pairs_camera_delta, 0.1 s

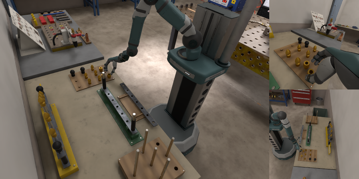R -186 -131 1247, -38 87 32, -72 -49 48, 44, tips 15 17 124, 24 77 126, 6 76 125. Base. Camera 837, 5 -72 -69

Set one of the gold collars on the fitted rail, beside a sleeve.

position x=+1 y=+12 z=+12 rotation rx=-2.1 ry=+0.6 rz=+2.3 grip=-10 thumb thumb_x=+0 thumb_y=+5 thumb_z=+0 index index_x=+0 index_y=-6 index_z=+0 middle middle_x=+0 middle_y=-4 middle_z=+0
